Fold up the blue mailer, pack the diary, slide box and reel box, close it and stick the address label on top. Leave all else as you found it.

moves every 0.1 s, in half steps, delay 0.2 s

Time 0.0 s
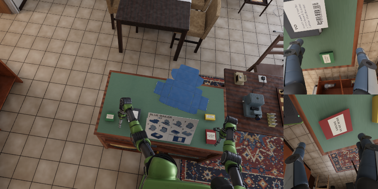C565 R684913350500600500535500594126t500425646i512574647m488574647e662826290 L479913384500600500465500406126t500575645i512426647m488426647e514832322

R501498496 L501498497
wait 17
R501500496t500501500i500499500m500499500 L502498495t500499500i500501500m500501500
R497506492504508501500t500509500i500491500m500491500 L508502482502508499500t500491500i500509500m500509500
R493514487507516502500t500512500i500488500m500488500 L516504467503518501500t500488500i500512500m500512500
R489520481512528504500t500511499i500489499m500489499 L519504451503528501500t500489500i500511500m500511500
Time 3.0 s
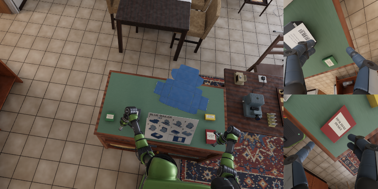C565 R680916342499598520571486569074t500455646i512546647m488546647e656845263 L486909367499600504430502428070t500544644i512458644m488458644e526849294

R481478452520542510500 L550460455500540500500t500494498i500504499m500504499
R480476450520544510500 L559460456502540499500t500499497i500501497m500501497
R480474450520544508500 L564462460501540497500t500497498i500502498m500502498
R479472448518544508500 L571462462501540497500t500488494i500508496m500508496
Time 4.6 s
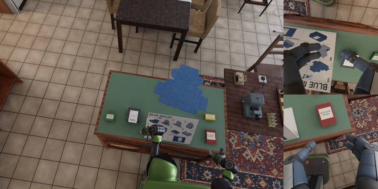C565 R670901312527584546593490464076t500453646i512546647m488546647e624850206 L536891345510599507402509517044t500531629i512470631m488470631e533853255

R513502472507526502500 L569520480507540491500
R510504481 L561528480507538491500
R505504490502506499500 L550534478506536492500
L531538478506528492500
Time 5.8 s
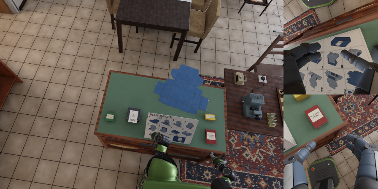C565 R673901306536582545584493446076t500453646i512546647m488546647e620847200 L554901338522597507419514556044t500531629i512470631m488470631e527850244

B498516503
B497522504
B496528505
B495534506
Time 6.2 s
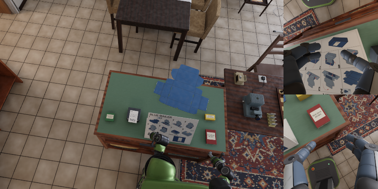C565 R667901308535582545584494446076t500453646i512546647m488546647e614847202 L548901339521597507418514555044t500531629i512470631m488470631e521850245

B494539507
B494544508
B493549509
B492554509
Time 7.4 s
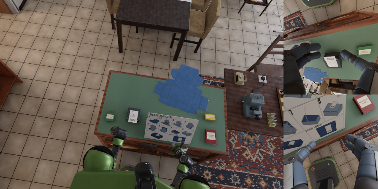C565 R589901329531582548589493454076t500453646i512546647m488546647e547847218 L467901349521597509413514548044t500531629i512470631m488470631e449850252

B490569512
B490568513
B490566513
B491564512
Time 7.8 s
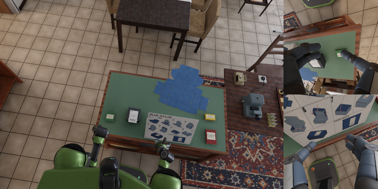C565 R559901335530582549590493457076t500453646i512546647m488546647e525847222 L437901351521597510412514545044t500531629i512470631m488470631e427850253

B491561511
B492558510
B492554509
B493549509
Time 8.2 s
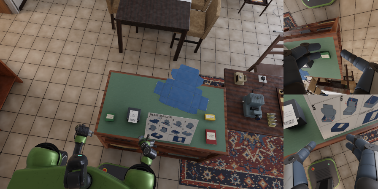C565 R525901340528582550592493461076t500453646i512546647m488546647e491847226 L402901351521597511410515542044t500531629i512470631m488470631e392850253

B494544508
B495539507
B495534506
B496528505
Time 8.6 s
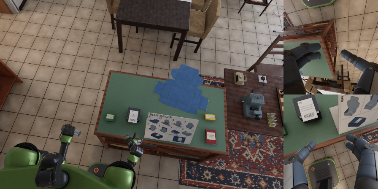C565 R505901342527582551592493463076t500453646i512546647m488546647e476847228 L382901351520597511409515540044t500531629i512470631m488470631e376850253

B497522504
B498515503
B499509502
hold
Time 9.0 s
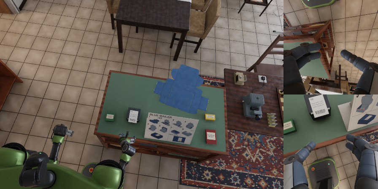C565 R491901344526582551593493464076t500453646i512546647m488546647e462847229 L369901351520597511409515538044t500531629i512470631m488470631e362850252

B500504496
B500508489
B500514482
B500520476
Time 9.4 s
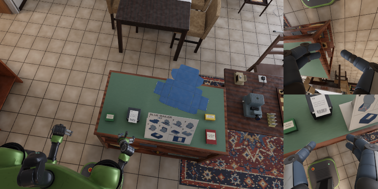C565 R491901344526582551593493463076t500453646i512546647m488546647e461847229 L369901351520597511409514539044t500531629i512470631m488470631e361850253

B501526470
B501531464
B501536457
B502540451
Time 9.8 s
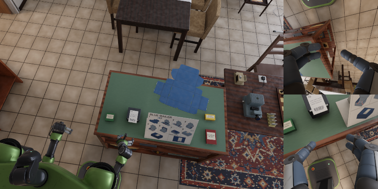C565 R489901339530582549590493456076t500453646i512546647m488546647e452847228 L367901356521597510412514546044t500531629i512470631m488470631e353850258

B503544446
B503548441
B503552436
B503556432
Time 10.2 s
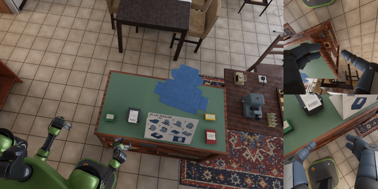C565 R484901330538582543581493441076t500453646i512546647m488546647e425847227 L367901368522597506422514560044t500531629i512470631m488470631e334850275

B503560429
B504563425
B505564422
B505566419
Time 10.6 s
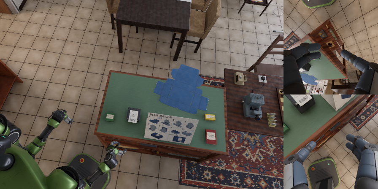C565 R476901321545582535568493427076t500453646i512546647m488546647e403847230 L368901380523597502434514574044t500531629i512470631m488470631e321850292

B505568417
B506570416
B506570415
B505570415
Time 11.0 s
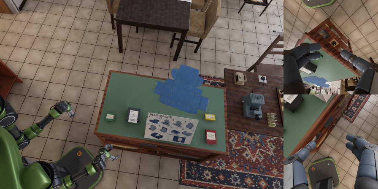C565 R464901312552582523549493413076t500453646i512546647m488546647e372847241 L374901396523597496454514588044t500531629i512470631m488470631e307850321

B505570415
B506570415
B506568416
B505567419
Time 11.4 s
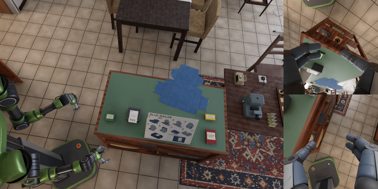C565 R447901306557582507522493403076t500453646i512546647m488546647e336847267 L384901412521597490481514597044t500531629i512470631m488470631e299850364

B504565421
B504563424
B504560427
B504557431
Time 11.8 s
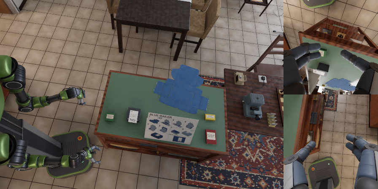C565 R434901305557582495501493400076t500453646i512546647m488546647e319847287 L396901422518597486502514599044t500531629i512470631m488470631e301850388

B503554435
B503550439
B503546444
B502541450
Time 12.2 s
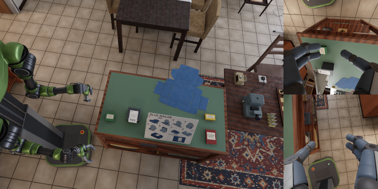C565 R421901307554582482478493403076t500453646i512546647m488546647e303847319 L409901429514597482524514596044t500531629i512470631m488470631e311850421

B501536456
B501532461
B501527467
B501522474
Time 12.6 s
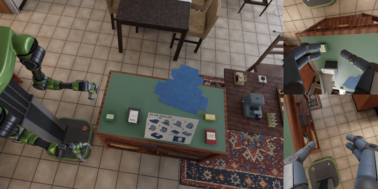C565 R414901309552582475466493406076t500453646i512546647m488546647e299847333 L417901432512597480536515592044t500531629i512470631m488470631e318850434

B500516481
B500511487
B500505494
B500503498
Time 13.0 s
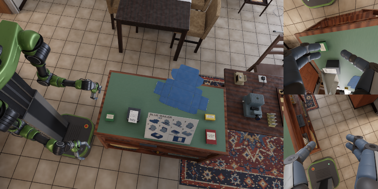C565 R409901311550582472459493409076t500453646i512546647m488546647e296847346 L423901433510597479543515589044t500531629i512470631m488470631e325850445

B500507500
B500515500
B500523500
B500530500
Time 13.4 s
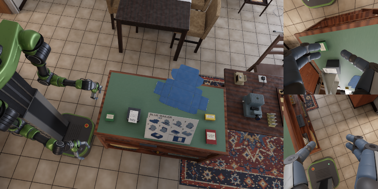C565 R409901311550582472459494409076t500453646i512546647m488546647e297847347 L423900433510597480543514589044t500531629i512470631m488470631e325850446

B500537500
B500543500
B500548500
B500553500
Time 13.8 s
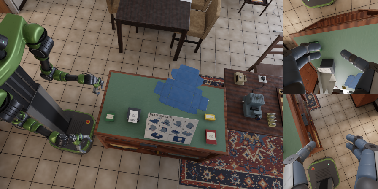C565 R413901328549582472459493409076t500453646i512546647m488546647e300847364 L426901450510597479543514589044t500531629i512470631m488470631e329850463

B500558500
B500561500
B500564500
B500567500
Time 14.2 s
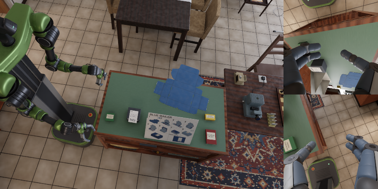C565 R418901352549582472459493409076t500453646i512546647m488546647e305847388 L431901474510597480543514589044t500531629i512470631m488470631e334850487

B500568500
B500568500
B500568500
B500567499
